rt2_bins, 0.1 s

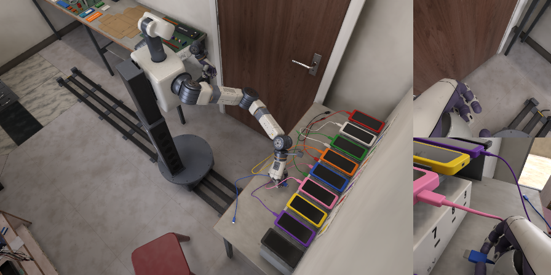R 206 -773 820, 6 -46 -89, -98 -20 3, 4, tips 17 33 106, 18 59 109, 6 44 65, -10 42 57, -22 41 52. L 365 63 841, -51 -44 -74, -86 21 46, 14, tips 17 -26 106, 17 -67 108, 7 -43 74, -10 -40 66, -21 -39 60. Base. Camera -317 -1032 2104, 26 48 -84, 79 -60 -10

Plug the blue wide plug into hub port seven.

0 130 118 128 126 127 128 255 128 128 128 128 128 128 128 128 128 128 128 128 128 128 128 128 128 128 128 128 128 216 128 128 128 128 128 128 128 128 128 128 128 128 128 128 128 128 128 128
